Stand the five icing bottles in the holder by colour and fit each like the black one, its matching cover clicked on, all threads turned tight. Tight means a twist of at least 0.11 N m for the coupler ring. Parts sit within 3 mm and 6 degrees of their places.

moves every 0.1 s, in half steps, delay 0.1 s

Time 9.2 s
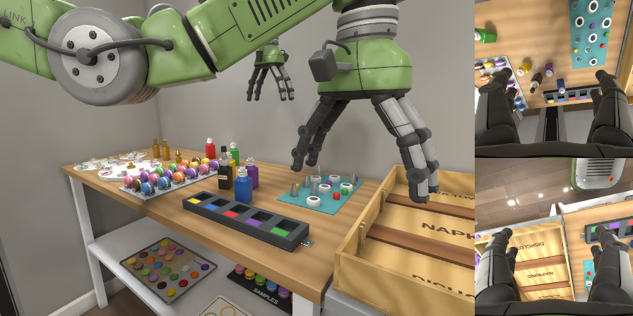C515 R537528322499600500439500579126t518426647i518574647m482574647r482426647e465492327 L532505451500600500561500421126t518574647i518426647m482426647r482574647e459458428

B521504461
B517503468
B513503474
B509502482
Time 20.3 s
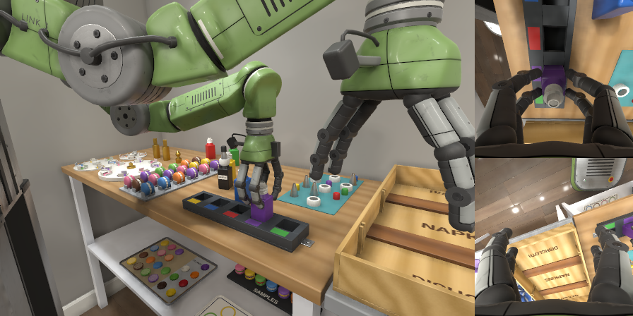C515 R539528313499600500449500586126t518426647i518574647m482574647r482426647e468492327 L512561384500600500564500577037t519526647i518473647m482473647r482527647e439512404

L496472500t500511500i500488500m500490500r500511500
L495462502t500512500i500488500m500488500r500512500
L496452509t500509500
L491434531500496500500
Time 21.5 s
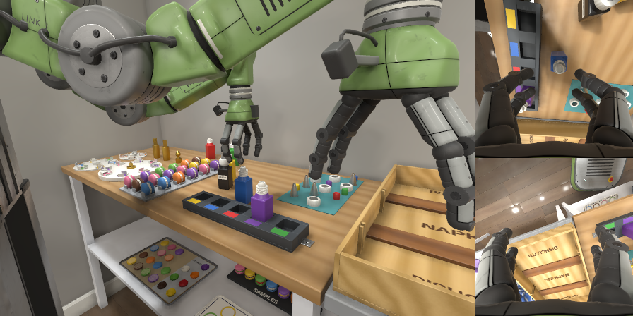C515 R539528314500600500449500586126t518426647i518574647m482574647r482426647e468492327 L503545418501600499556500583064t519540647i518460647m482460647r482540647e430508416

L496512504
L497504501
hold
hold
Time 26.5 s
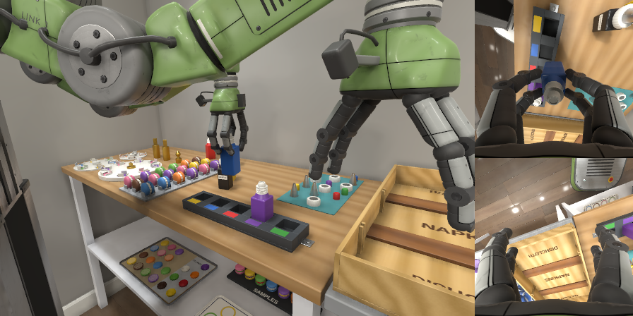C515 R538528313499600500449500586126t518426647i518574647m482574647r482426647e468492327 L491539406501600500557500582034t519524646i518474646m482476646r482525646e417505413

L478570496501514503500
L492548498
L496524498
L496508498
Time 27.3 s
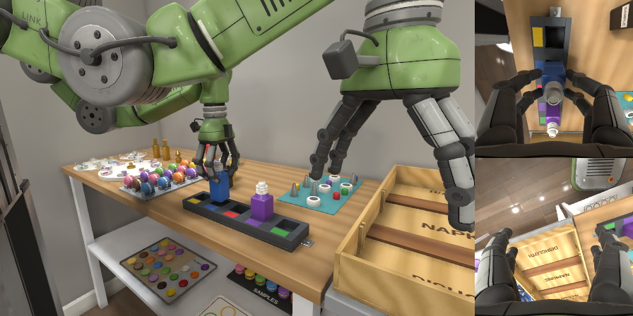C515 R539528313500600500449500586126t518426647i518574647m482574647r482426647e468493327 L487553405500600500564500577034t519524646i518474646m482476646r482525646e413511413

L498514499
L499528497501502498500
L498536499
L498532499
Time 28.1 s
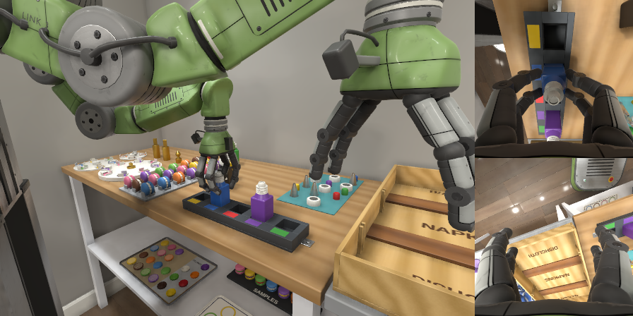C515 R539528314499600500449500586126t518426647i518574647m482574647r482426647e468493327 L487561405500600501565500576034t519524646i518474646m482476646r482525646e412515413

hold
L497498501t500493498i500510497m500510497r500490497
Lt500500501i500501500m500501500r500499500
Lt500501500i500499500m500499500r500501500
L498498499t500501500i500499500m500499500r500501500
L498496499t500502499i500498500m500498500r500501500
L497492501t500502500i500498500m500498500r500502500
L497482501t500509500i500491500m500491500r500509500
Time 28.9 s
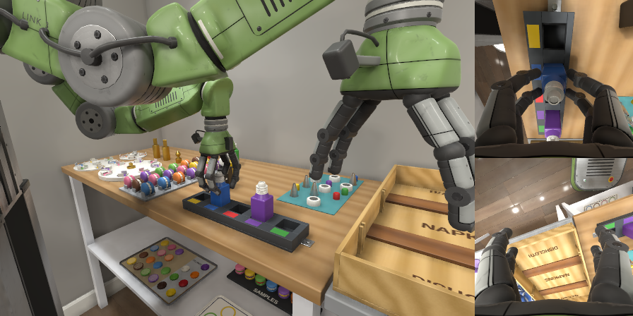C515 R539528314499600500449500586126t518426647i518574647m482574647r482426647e468493327 L487561405500600501565500576040t519527646i518472646m482473647r482527647e412514413

L497474501t500513500i500487500m500487500r500514500
L497466501498502499500i500490500r500511500
L499458506498504499500t499506500
L499438524500512500500
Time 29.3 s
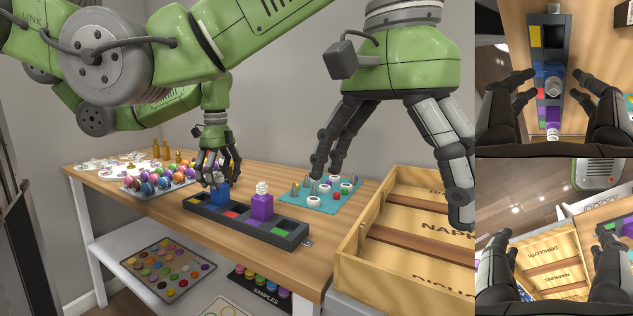C515 R539528314499600500449500586126t518426647i518574647m482574647r482426647e468493327 L487555405501600500565500576063t519539646i518461646m482461647r482539647e413512414

L501422547500524500500i500499500
L502426577500538500500
L504440600500550500500
L504458614502560501500
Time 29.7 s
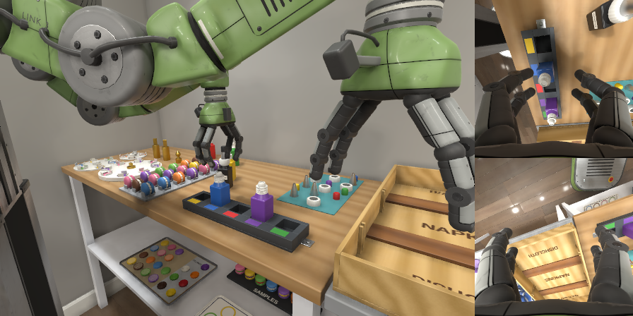C515 R539528313499600500449500586126t518426647i518574647m482574647r482426647e468493327 L488541417501600499579500561064t518540647i518460646m482460647r482540647e415502415

L504474621502564501500
L505488623503564499500
L505496623501564498500
L505506623503566499500
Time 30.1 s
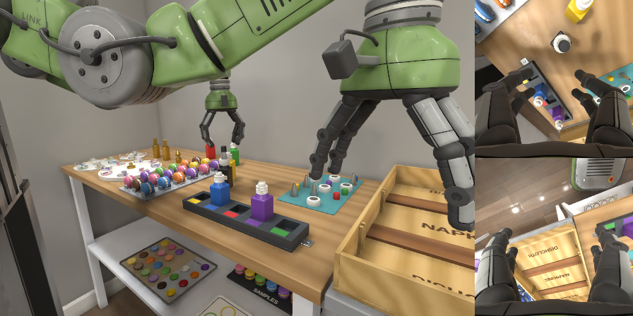C515 R539528314500600500449500586126t518426647i518574647m482574647r482426647e468493327 L489536441500600499598500521064t518540647i518460646m482460647r482540647e419495420

L506514622503564499500
Re500502500 L504530607503556499500e529482537
L504542587503544499500
L502544555503528499500
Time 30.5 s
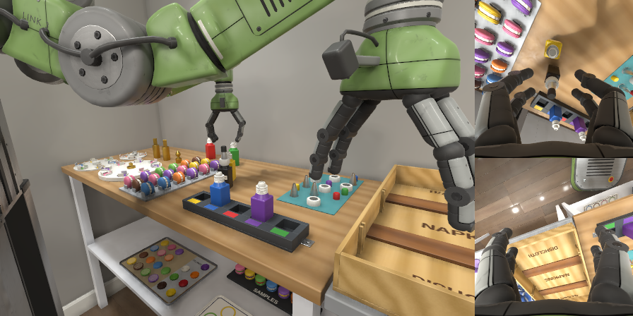C515 R539528314500600500449500586126t518426647i518574647m482574647r482426647e468493327 L490540465499600499598500480064t518540647i518460646m482460647r482540647e425491428

L501540525501514498500
L499526506501506498500
L497512501
hold
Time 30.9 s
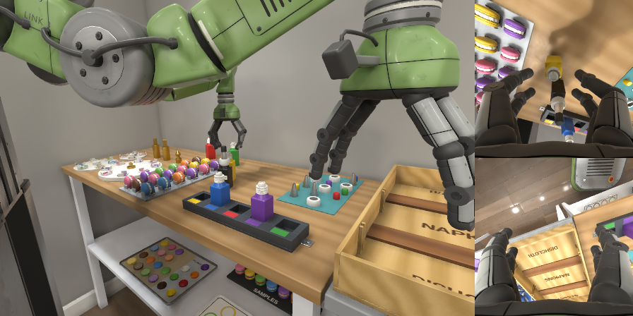C515 R539528314500600500449500586126t518426647i518574647m482574647r482426647e468493327 L491547470500600499595500470064t518540647i518460646m482460647r482540647e426494429

hold
hold
L499508497t500497500i500503500m500503500r500497500
L499520497503500499500t500495500i500505500m500505500r500495500
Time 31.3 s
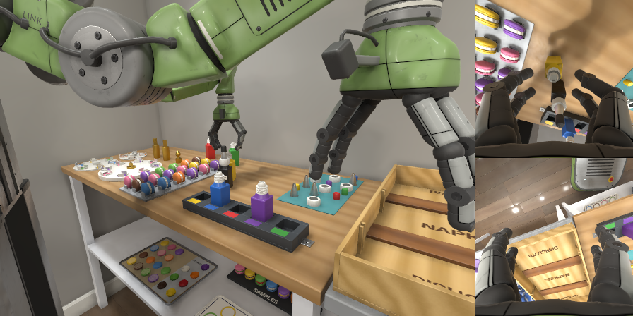C515 R539528314500600500449500586126t518426647i518574647m482574647r482426647e468493327 L491548470500600499595500470064t518540647i518460646m482460647r482540647e426494429

L497532496t500495500
L496540498t500495500i500505500m500505500r500495500
L496544498t500495500i500505500m500505500r500495500
L498542499t500495500i500505500m500505500r500495500
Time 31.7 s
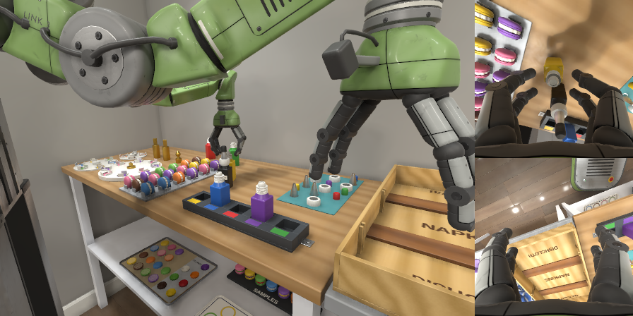C515 R539528314500600500449500586126t518426647i518574647m482574647r482426647e468493327 L491555469500600500595500470053t518534647i518465646m482465647r482535647e425498428

L497536501t500495500i500505500m500505500r500495500
L497528501t500495500i500505500m500505500r500495500
L497518501t500495500i500505500m500505500r500495500
L498510499t500495500i500505500m500505500r500494500
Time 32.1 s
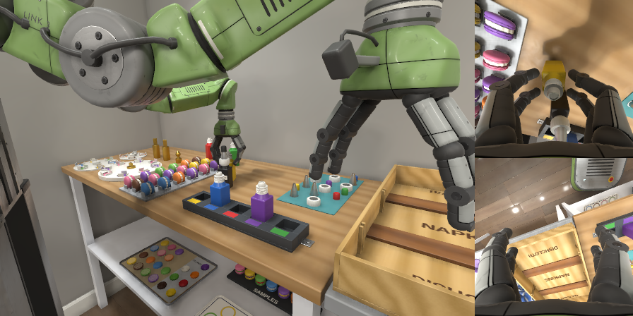C515 R539528314500600500449500586126t518426647i518574647m482574647r482426647e468493327 L490562469500600500595500470042t518528647i518471647m482471647r482529647e425500428

Lt500495500i500505500m500505500r500494500
Lt501500500i500499500m500502500r500494500
Lt500495498i500507498m500507498r500493498
Lt500490496i500515495m500515495r500486495
Lt500485495i500522493m500522493r500480493
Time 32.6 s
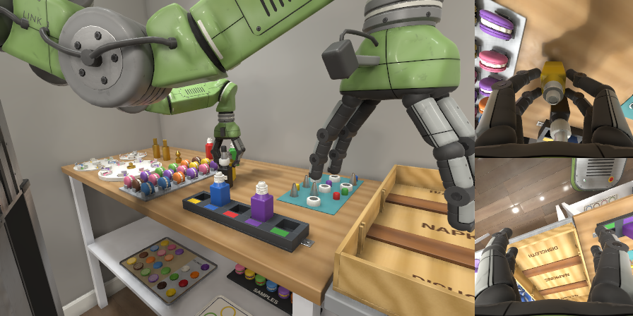C515 R539528314500600500449500586126t518426647i518574647m482574647r482426647e468493327 L491563469500600500595500470036t519525646i518473646m482474647r482525647e425500428

Lt500488497i500518495m500518495r500484495
Lt500491497i500514496m500514496r500487496
Lt500491498i500514497
L498496499m500513496
L498482499
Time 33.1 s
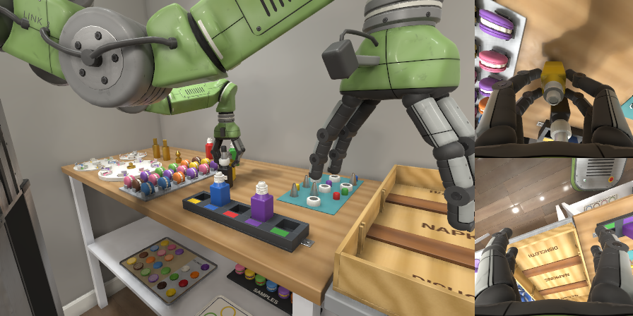C515 R539528314500600500449500586126t518426647i518574647m482574647r482426647e468493327 L490563469500600500595500470034t519524646i518474646m482475646r482524646e425500428

L498460499
L498424499
L496400500t500490497i500515496m500514496r500486496
L492398498500498500500t500488496i500517495m500516495r500484495
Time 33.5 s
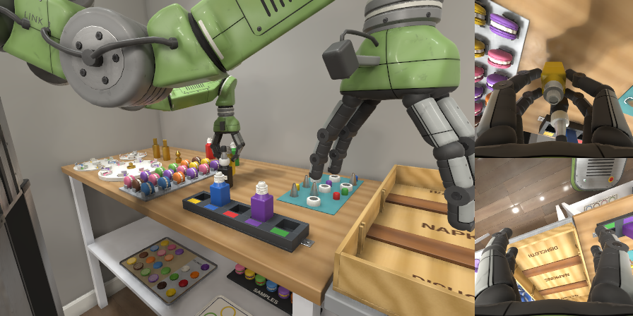C515 R539528314499600500449500586126t518426647i518574647m482574647r482426647e468493327 L490552469501600500595500470034t519524647i518474646m482475646r482524646e425496428

L482412491500492500500t500487496i500519494m500518495r500482494
L452430476499478502500t500486495i500520493m500519494r500481493
L422444459499462502500e442498464
L404462436499448502500
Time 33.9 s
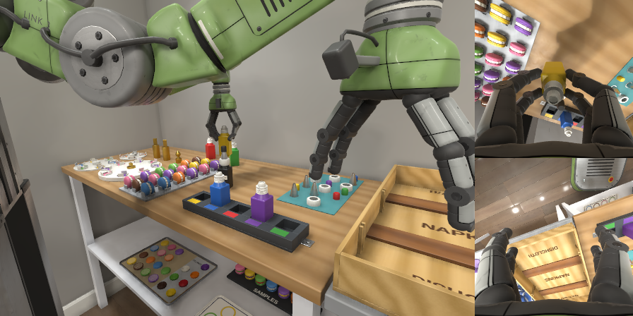C515 R539528314499600500449500586126t518426647i518574647m482574647r482426647e468493327 L484536466501600501598500480034t519524646i518474646m482475646r482524646e418491424

L404474419499438502500
L422482401499430502500
L445490387497424501500
L476498378496426503500
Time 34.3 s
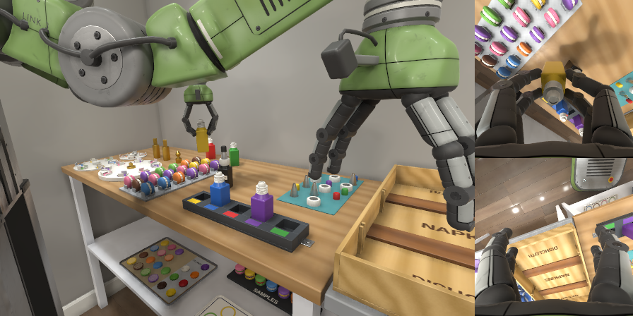C515 R538528313500600500449500586126t518426647i518574647m482574647r482426647e468493327 L467530449501600502597498524034t519524646i518474646m482475646r482524646e400494413

L504510377496430503500
L525534383496438503500
L535558399497448501500
L530580426497462501500e513536506
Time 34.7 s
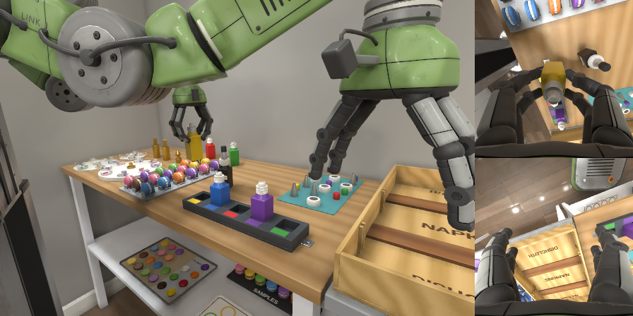C515 R539528314500600500449500586126t518426647i518574647m482574647r482426647e468493327 L469534425500600501575499566034t519524646i518474646m482475646r482524646e399502414

L523590449497476501500
L513576470498486499500e497526501
L504552488
L499528497
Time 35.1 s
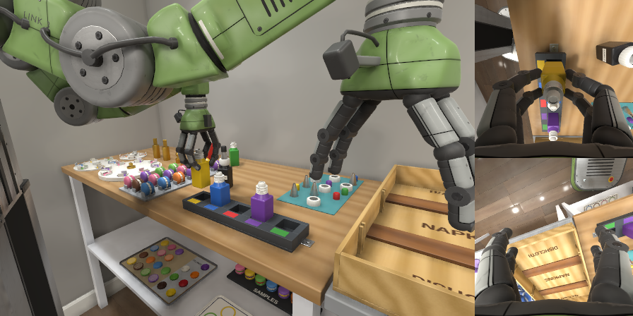C515 R539528314500600500449500586126t518426647i518574647m482574647r482426647e468493327 L474550416499600501564500577034t519524646i518474646m482475646r482524646e399507415

L497514501
hold
hold
L498498499
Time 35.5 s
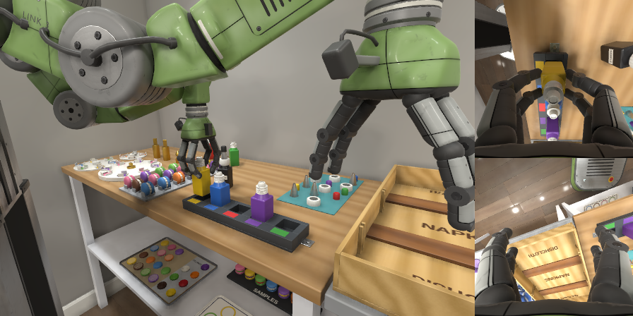C515 R539528314500600500449500586126t518426647i518574647m482574647r482426647e468493327 L474553416499600501564500577034t519524646i518474646m482475646r482524646e399508415

hold
L498500499
L500512500
L501526498t499487496i501520493m501519494r501482494
L501536498
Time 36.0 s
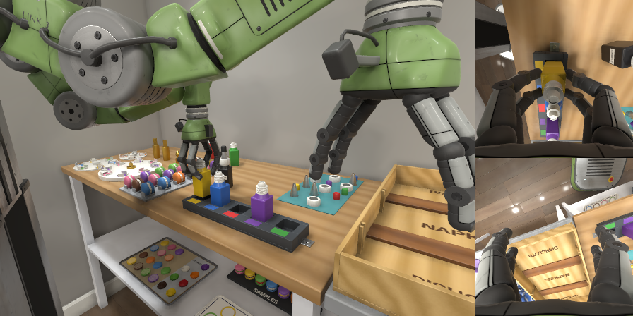C515 R539528314500600500449500586126t518426647i518574647m482574647r482426647e468493327 L474556415499600501564500577034t519524646i518474646m482475646r482524646e399509415

L498534499
L498522499
L498508499
hold
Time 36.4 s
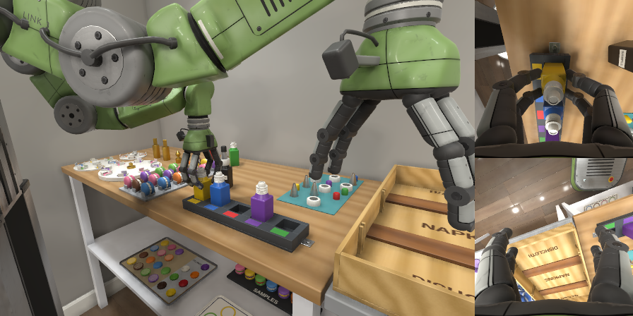C515 R539528314500600500449500586126t518426647i518574647m482574647r482426647e468493327 L474561415499600501564500577033t518524646i518474646m482475646r482524646e398511415

hold
Lt500493498i501510497m501510497r501491497
L498498499t500501500i500501500m500501500r500499500
Li500499500m500499500r500501500
Lt500501500i500499500m500499500r500501500
L498496499t500501500i500498500m500498500r500501500
L498492499t500502500i500498500m500498500r500502500
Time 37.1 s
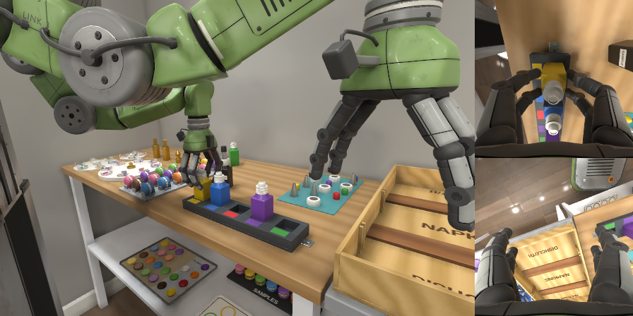C515 R539528314500600500449500586126t518426647i518574647m482574647r482426647e468493327 L474561415499600501564500577039t518527647i518472646m482473647r482526647e398511415

L497482501t500509500i500491500m500492500r500509500
L496474500t500514500i500487500m500487500r500514500
L497466501i500490500m500489500
L499456506t500506500
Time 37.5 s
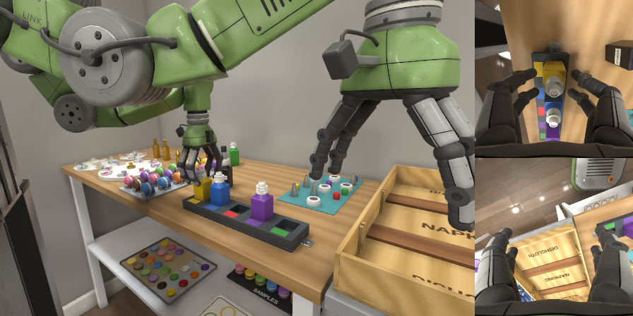C515 R539528314500600500449500586126t518426647i518574647m482574647r482426647e468493327 L474556415500600501564500577061t518539647i518461647m482462647r482537647e399509415

L503436526498494499500
L507418548498488499500
L513418576500482500500
L519432597501478503500
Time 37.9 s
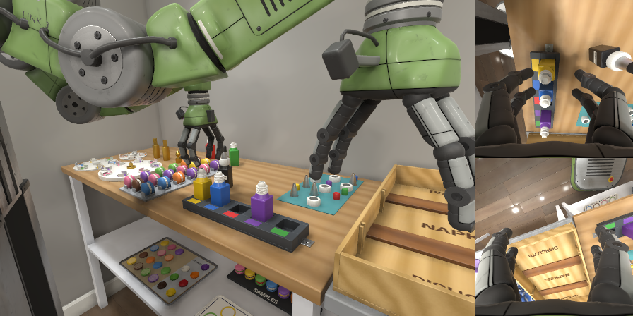C515 R539528314500600500449500586126t518426647i518574647m482574647r482426647e468493327 L476541424500600500558500581064t518540647i518460647m482460647r482540647e403502415

Re500502500 L521450611501474503500e548452515
L521464618500472500500
L523476623501472498500
L523484623503470499500
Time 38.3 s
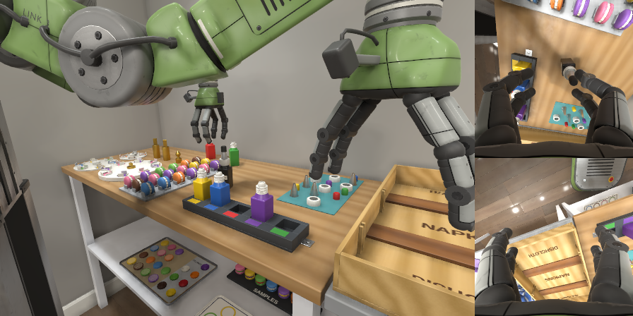C515 R539528314499600500449500586126t518426647i518574647m482574647r482426647e468493327 L481533448500600498542502591064t518540647i518460646m482460647r482540647e414494419

L522490625503470499500
L522494625503470499500
L522498625503472499500
L523502623503472499500
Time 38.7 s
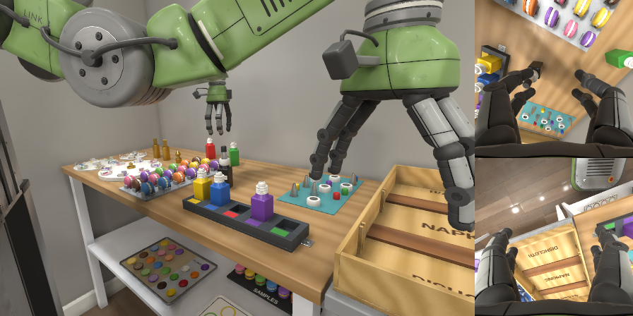C515 R539528314500600500449500586126t518426647i518574647m482574647r482426647e468493327 L485532474500600499522501598064t518540647i518460646m482460647r482540647e426492431

L523508623503470499500
L525512624503470499500
L524518622503472499500
L524528617504472497500
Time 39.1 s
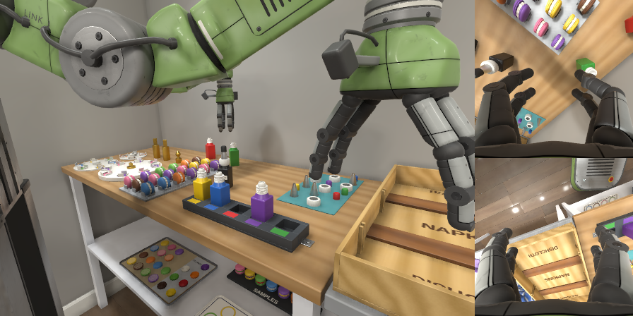C515 R539528314500600500449500586126t518426647i518574647m482574647r482426647e468493327 L490534499499600498501502600064t518540647i518460646m482460647r482540647e437490448

L521542605504474497500
L518552585504480497500e528488556
L510550552504488497500
L506542523504494497500
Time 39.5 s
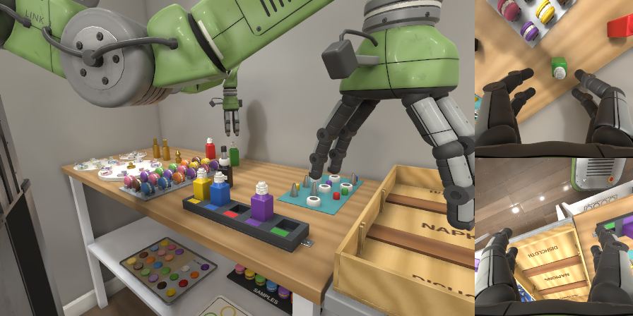C515 R539528314500600500449500586126t518426647i518574647m482574647r482426647e468493327 L494544517500600499487501599064t518540647i518460646m482460647r482540647e443487460

L502526505
L501512498
hold
hold
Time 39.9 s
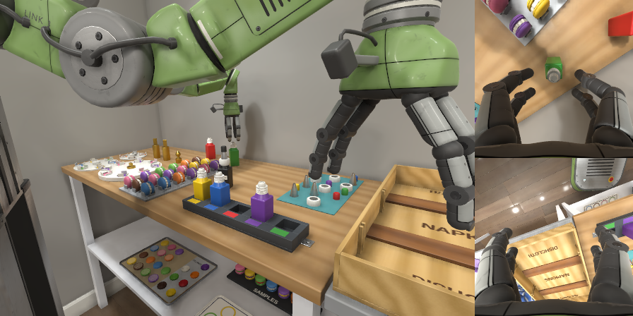C515 R539528314500600500449500586126t518426647i518574647m482574647r482426647e468493327 L494547518500600500486500599064t518540647i518460646m482460647r482540647e443489460

hold
hold
hold
hold
hold
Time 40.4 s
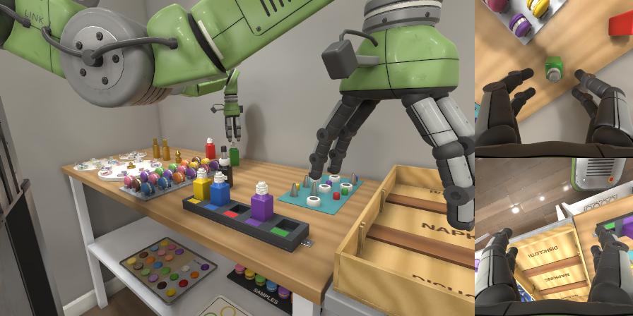C515 R539528314500600500449500586126t518426647i518574647m482574647r482426647e468493327 L494548518501600500486500599064t518540647i518460646m482460647r482540647e443489460

L497498496
hold
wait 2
L498508499500496500500t500495500i500505500m500505500r500495500
L500518500500492500500
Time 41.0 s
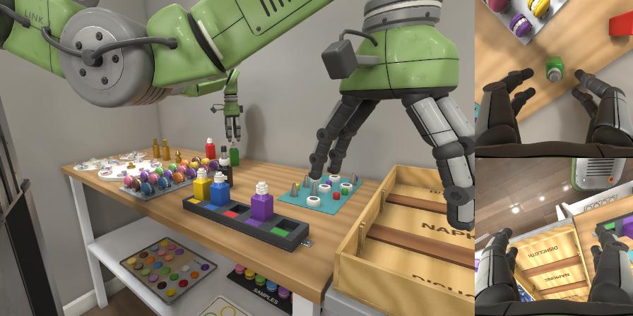C515 R539528314500600500449500586126t518426647i518574647m482574647r482426647e468493327 L494548518500600500485500599063t518539647i518461647m482461647r482540647e443489460

L500530500500490500500t500495500i500505500m500505500r500495500
L500538500500492500500t500495500i500505500m500505500r500495500
L498544499500494500500t500495500i500505500m500505500r500495500
L498544499t500495500i500505500m500505500r500495500
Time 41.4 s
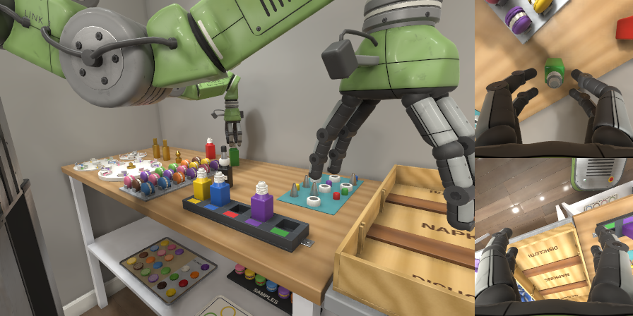C515 R539528314500600500449500586126t518426647i518574647m482574647r482426647e468493327 L495556518500600500480500598050t518533647i518467647m482467647r482534647e443491460

L498536499t500495500i500505500m500505500r500495500
L496526498t500495500i500505500m500505500r500495500
L498516499t500495500i500505500m500505500r500495500
L498510499t500495500i500505500m500505500r500495500
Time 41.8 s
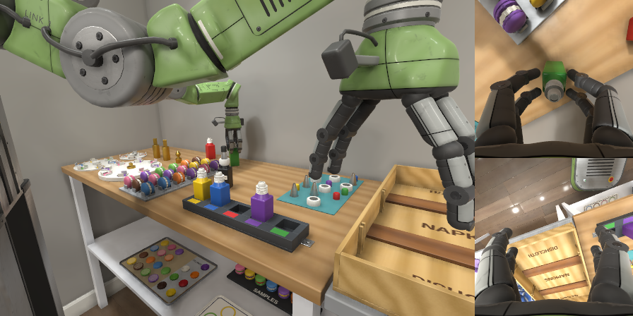C515 R539528314500600500449500586126t518426647i518574647m482574647r482426647e468493327 L495562518500600500479500598039t518527647i518472647m482472647r482528647e443492460

Lt500498500i500501500m500505500r500495500
L497502496i500501500m500501500r500499500
Lt500493498i500509498m500509498r500491498
Lt500488496i500517495m500516495r500484495
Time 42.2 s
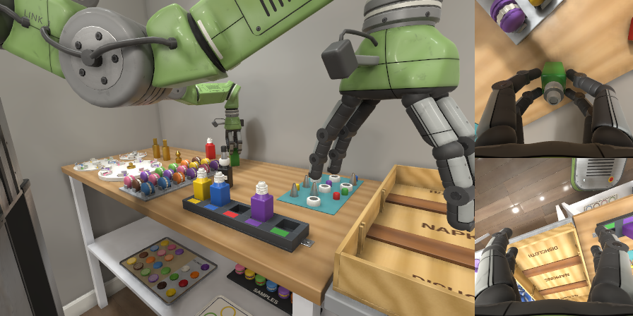C515 R539528314500600500449500586126t518426647i518574647m482574647r482426647e468493327 L495563518500600500479500598037t518526647i518473647m482474647r482527647e443492460

Lt500485495i500522493m500521493r500479493
hold
hold
L498480499i500519494m500518494
L498456499
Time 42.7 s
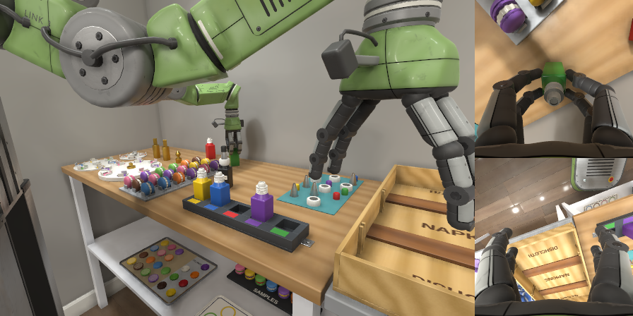C515 R539528314500600500449500586126t518426647i518574647m482574647r482426647e468493327 L494562518500600500479500598034t518524646i518475646m482476646r482525646e443493460

L500418500
L497394496
L501390489500502500500
L504406475499504502500
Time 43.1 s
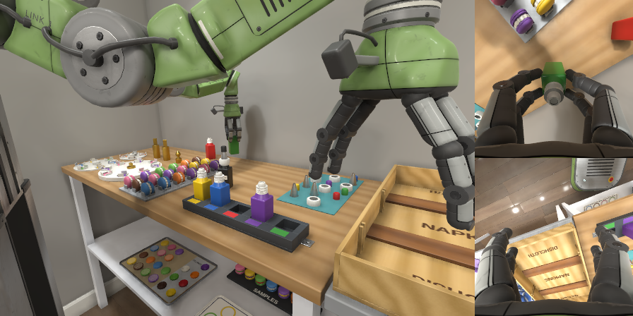C515 R539528314500600500449500586126t518426647i518574647m482574647r482426647e468493327 L495543518501600500480500598034t518524646i518475646m482476646r482525646e443488460

L513430439499510502500
L522446406499516502500
L530466381499520502500
L534478374499520502500
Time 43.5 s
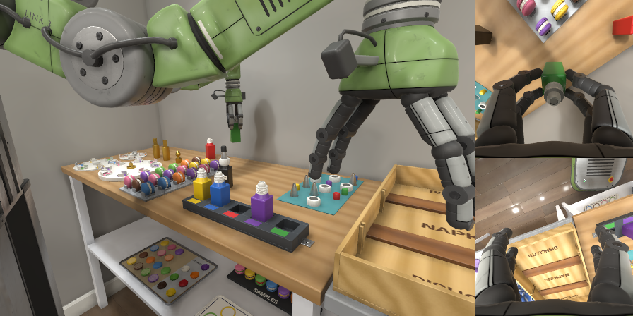C515 R539528314500600500449500586126t518426647i518574647m482574647r482426647e468493327 L499532501500600501489499599034t518524646i518475646m482476646r482525646e443488450

L536488370497520501500
L538490369498520499500
L539492372498520499500
L539492372499520502500
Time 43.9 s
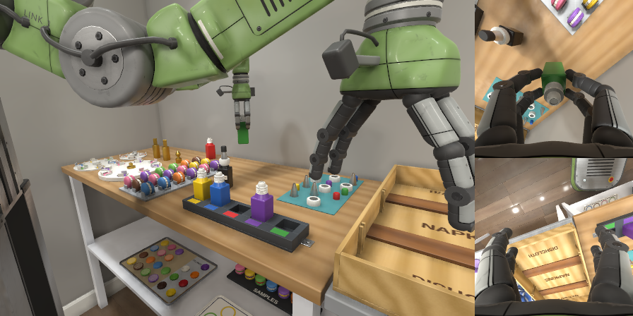C515 R539528314499600500449500586126t518426647i518574647m482574647r482426647e468493327 L507530475500600501503499600034t518524646i518475646m482476646r482525646e443490438

L539492372499520502500
L539492372498518499500
L537492373498518499500
L537492373498520499500
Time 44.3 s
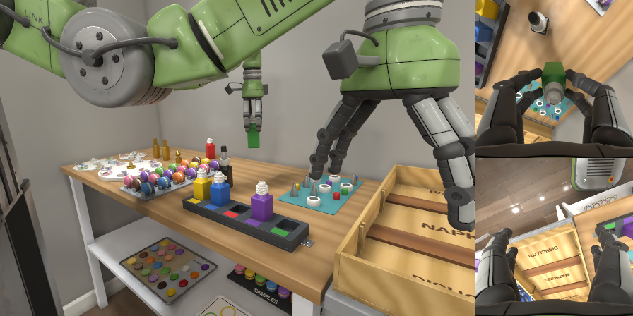C515 R539528314499600500449500586126t518426647i518574647m482574647r482426647e468493327 L516529449500600501516499599034t518524646i518475646m482476646r482525646e445490427

L537492373498520499500
L534492374498520499500
L532492373498520499500
L530494372498520499500
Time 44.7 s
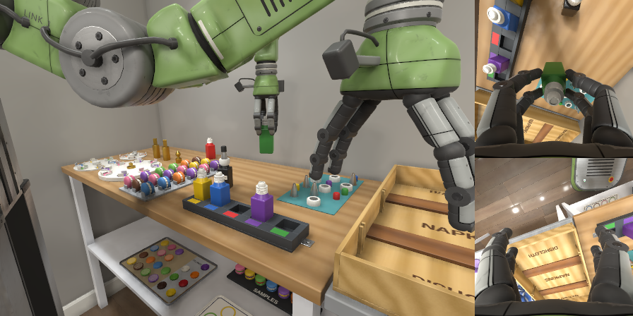C515 R539528314500600500449500586126t518426647i518574647m482574647r482426647e468493327 L523528423500600501530500595034t518524646i518475646m482476646r482525646e450489418

L528498373498522499500
L523502373498524499500
L516508374498524499500
L510518373498526499500
